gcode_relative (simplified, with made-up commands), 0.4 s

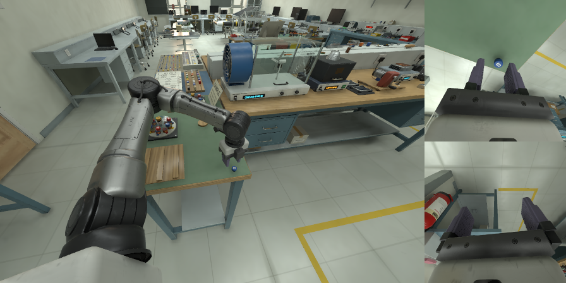R 364 -514 236, 0 0 -100, 0 100 0, 94. L 389 381 58, -1 0 -100, 100 6 -1, 41. Base. Head 69 45. Camera 190 76 511, 25 67 -70, 93 -36 0

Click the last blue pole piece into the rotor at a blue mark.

T2 G91 G1 X7.6 Y-11.1 Z-19.1
